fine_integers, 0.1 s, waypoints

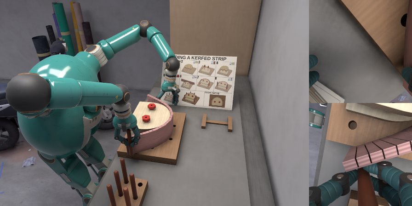R 372 -158 133, 0 7 -100, 95 31 2, 5, tips 0 -11 145, 12 11 147, -12 12 146. L 437 246 69, -16 -10 -98, -67 -72 18, 109, tips 0 63 146, 12 -63 146, -12 -63 146. Base. Camera 675 -774 739, -24 81 -53, 97 25 -6
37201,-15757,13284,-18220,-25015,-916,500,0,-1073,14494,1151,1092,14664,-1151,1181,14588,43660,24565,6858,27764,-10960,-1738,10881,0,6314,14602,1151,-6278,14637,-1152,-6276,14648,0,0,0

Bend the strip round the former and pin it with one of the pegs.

35062,-13209,13413,-21046,-22804,-963,0,0,-300,14101,1151,492,14464,-1151,281,14288,39894,23760,6611,28589,-6252,-2932,11184,0,6738,14402,1152,-6254,14694,-1151,-6262,14712,-45,-31,3
